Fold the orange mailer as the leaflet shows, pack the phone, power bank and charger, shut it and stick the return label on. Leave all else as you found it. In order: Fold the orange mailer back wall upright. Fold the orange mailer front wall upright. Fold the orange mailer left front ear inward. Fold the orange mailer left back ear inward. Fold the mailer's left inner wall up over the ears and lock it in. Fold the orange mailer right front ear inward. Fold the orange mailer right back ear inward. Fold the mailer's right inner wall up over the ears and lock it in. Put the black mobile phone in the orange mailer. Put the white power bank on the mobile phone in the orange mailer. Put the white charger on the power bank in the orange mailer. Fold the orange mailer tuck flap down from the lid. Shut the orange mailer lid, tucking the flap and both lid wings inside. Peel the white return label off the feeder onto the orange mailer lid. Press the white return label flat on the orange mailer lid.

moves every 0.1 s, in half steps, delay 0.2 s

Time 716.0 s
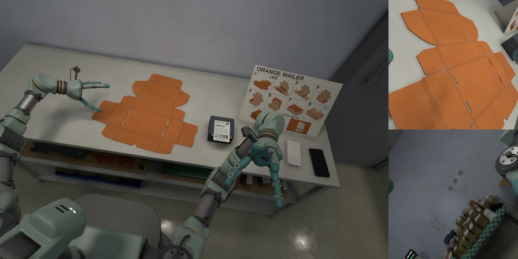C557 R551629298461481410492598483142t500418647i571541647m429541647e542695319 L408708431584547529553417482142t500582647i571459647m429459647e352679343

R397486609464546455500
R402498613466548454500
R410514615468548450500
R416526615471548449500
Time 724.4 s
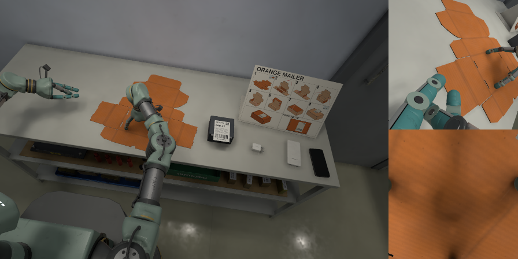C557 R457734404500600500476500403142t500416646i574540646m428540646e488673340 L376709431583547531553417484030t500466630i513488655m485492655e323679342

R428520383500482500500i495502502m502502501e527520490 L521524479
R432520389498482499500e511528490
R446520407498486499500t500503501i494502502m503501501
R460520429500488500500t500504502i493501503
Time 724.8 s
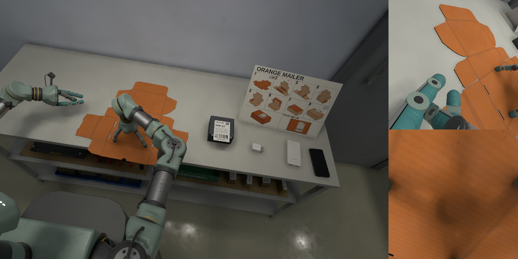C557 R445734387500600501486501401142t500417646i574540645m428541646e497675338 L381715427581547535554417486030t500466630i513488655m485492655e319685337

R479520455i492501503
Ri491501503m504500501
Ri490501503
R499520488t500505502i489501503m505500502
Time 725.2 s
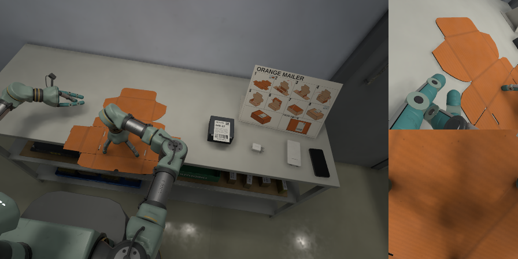C557 R437734375500600501493501400142t500417646i575541646m427542646e498677337 L381715427581547535554417486030t500466630i513488655m485492655e319686337

hold
Rt500506502i488501503
Rm506500502
Rt500506502i487500504
Ri486500504 L502496496
Rt500506502m507500503
Ri485500505m507499503
Rt500507502i484500505
Ri484499505m508499503
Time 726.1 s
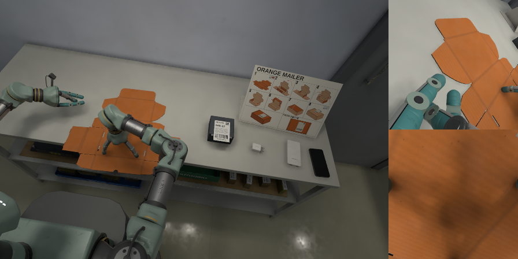C557 R437734375500600501493501400142t500417646i574542645m427542646e498677337 L381715427581547535554417486030t500466630i513488655m485492655e319686337

Ri483499505
R498518486503500499500m509499503 L504504502501500498500
R498514486510500498500i482498506 L508518506503500495500
R499512484520500496500e512500497 L520540514504500491500
R500510487528500496500t500505502m509499503e519490498 L532562521507498485500
R500508485530500496500t500504502i482497505m510499503e521482498 L541566521507498485500
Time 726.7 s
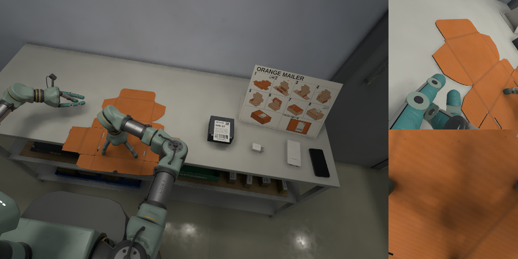C557 R437734374500600503494503400142t500420647i573543646m428541646e498677337 L382717428582545535552416485030t500466630i513488655m485492655e320686337

R500508487530500496500t500503502e516484499 L543554511
R500508487530500496500t500502501i482496505m510499503e509486500 L536530503
R501508489530500496500e506484501 L521512497
R501510489523500497500t500501500e504484502 L517502497
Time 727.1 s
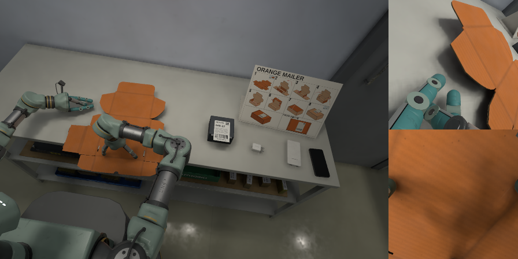C557 R437733373502598520494520402142t500421648i571543646m428541646e501673337 L388728431585538537546413483030t500466630i513488655m485492655e330694340

Ri484496505 L524498496
Rt500501500i484495505 L544498496
Rt500501500 L562496494
L574498492
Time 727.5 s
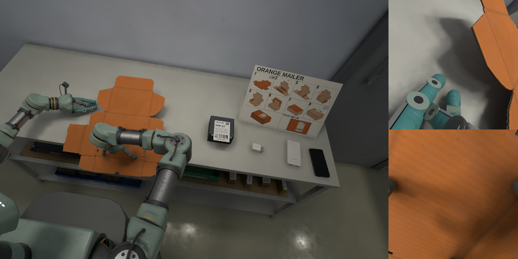C557 R436732372504595532494532405142t500420647i570542647m429540647e502668338 L392729431585537537546413483030t500466630i513488655m485492655e332695340

Rt500501500 L578496492
R503514499497500501500t500500501i485495504 L572498491
R504516502490500502500e500502500 L561496493
R503516503481500502500i486495504e496506500 L542498495
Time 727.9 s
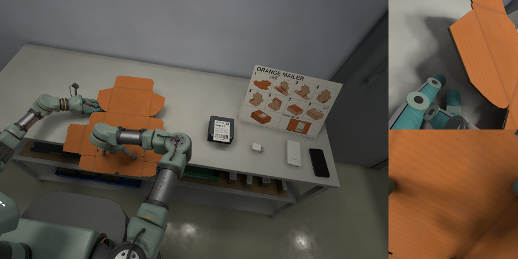C557 R436732372504595531494532405142t500419647i570542647m429540647e502668338 L405729430585538537546413483030t500466630i513488655m485492655e335697340

R505518504476498504500t500501500e493508501
R504518506472498504500t500500499m508501502
R505518504472498504500i487495504
R503510503474498504500i488495504
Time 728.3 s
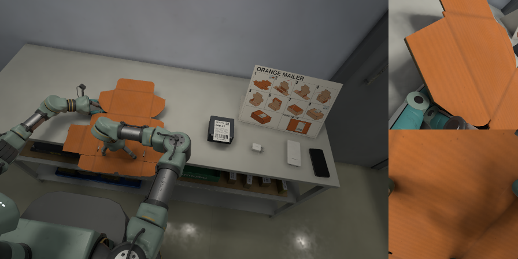C557 R436733373503598520493520402142t500419647i569541647m430540647e501667338 L411729429585538537546413483031t500465629i513488655m485492655e338698341

R504494502479498503500m507501502 Lt500502502
R503472499485502504500i490495504
R505448498490506507500 L502494496
R512440497495522511500i503500500m496499499 Lt500502502
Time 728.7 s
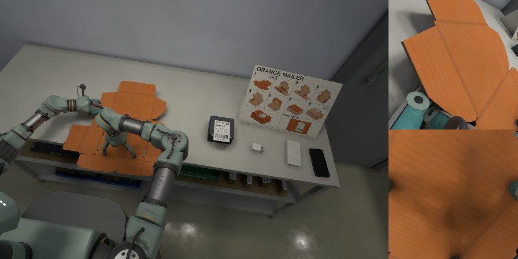C557 R437733373501600505493505400140t500417646i563539649m434542648e499667339 L411729430585537537546413483030t500466630i513487655m485492655e338698341

R521450497498540519500i510503496m493499498 Lt500501500
R530468496499560526500i511504496 Lt500499499
R534480498498570532500
R536486499496574533500t500499500
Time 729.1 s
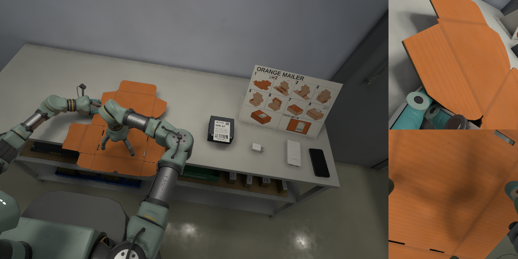C557 R439724373494600502477500403142t500419647i565539649m432541647e503664338 L411729429585538537546413483029t500467631i513487655m485492655e338698341

R534488498493574534500
R534486498489572534500
R534486498486572535500
R534486498481570537500 Li500501500
